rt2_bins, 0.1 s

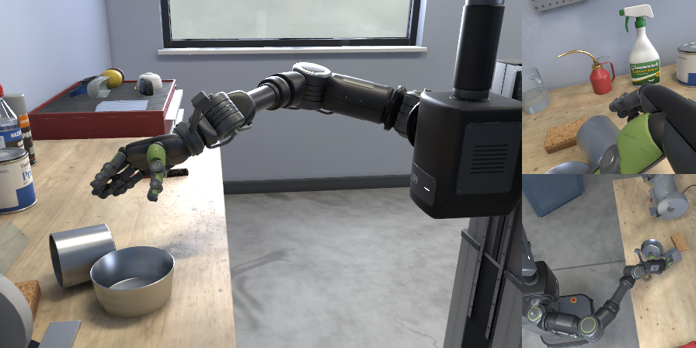R 666 76 145, 33 74 -58, 92 -39 2, 83, tips 16 -3 113, 25 98 110, 7 104 113, -11 103 109, -29 95 92. Camera 520 796 435, -10 -93 -35, -99 11 0

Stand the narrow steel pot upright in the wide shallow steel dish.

0 131 127 124 132 134 118 0 128 128 128 128 128 128 128 128 128 128 128 128 128 128 128
